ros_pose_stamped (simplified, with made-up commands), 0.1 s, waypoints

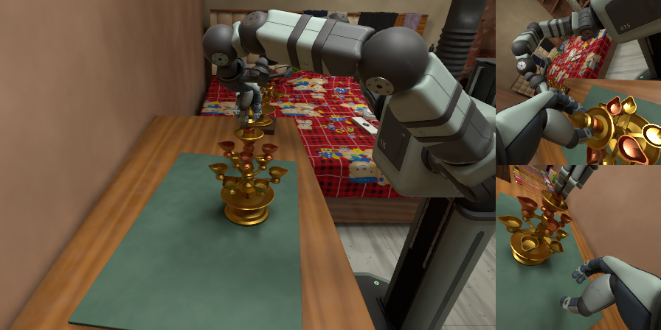R 481 -179 208, -9 12 -99, 84 55 -1, 35, tips 13 16 104, 20 63 105, 5 63 105, -8 34 55. L 492 17 280, -1 0 -100, 42 91 0, 20, tips 13 -23 104, 21 -56 105, 5 -54 105, -9 -36 47. Base. Camera 508 693 547, -2 -87 -50, -100 1 2
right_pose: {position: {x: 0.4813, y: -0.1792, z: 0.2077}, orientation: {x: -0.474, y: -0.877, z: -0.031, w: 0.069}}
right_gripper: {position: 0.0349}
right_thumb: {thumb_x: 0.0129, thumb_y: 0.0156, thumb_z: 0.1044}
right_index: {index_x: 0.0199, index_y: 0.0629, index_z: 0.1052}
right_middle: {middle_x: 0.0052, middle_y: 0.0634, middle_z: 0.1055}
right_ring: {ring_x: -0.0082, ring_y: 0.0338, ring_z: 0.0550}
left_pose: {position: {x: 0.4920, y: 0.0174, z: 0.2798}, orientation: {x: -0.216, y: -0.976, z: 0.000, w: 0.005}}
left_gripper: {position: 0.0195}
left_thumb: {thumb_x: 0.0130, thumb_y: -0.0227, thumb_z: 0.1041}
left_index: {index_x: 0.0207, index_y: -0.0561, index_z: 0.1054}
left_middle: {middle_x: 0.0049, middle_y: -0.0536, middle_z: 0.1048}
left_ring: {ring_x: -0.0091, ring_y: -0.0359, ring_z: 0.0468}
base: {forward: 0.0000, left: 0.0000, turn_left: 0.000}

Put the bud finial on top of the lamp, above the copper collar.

right_pose: {position: {x: 0.4815, y: -0.1779, z: 0.2082}, orientation: {x: -0.474, y: -0.877, z: -0.032, w: 0.074}}
right_gripper: {position: 0.0362}
right_thumb: {thumb_x: 0.0133, thumb_y: 0.0155, thumb_z: 0.1045}
right_index: {index_x: 0.0199, index_y: 0.0624, index_z: 0.1052}
right_middle: {middle_x: 0.0053, middle_y: 0.0633, middle_z: 0.1055}
right_ring: {ring_x: -0.0082, ring_y: 0.0338, ring_z: 0.0551}
left_pose: {position: {x: 0.4927, y: 0.0197, z: 0.2788}, orientation: {x: -0.362, y: -0.932, z: -0.002, w: 0.000}}
left_gripper: {position: 0.0051}
left_thumb: {thumb_x: 0.0140, thumb_y: -0.0348, thumb_z: 0.1006}
left_index: {index_x: 0.0184, index_y: -0.0446, index_z: 0.1023}
left_middle: {middle_x: 0.0049, middle_y: -0.0486, middle_z: 0.1024}
left_ring: {ring_x: -0.0091, ring_y: -0.0359, ring_z: 0.0467}
base: {forward: -0.0004, left: 0.0000, turn_left: 0.000}
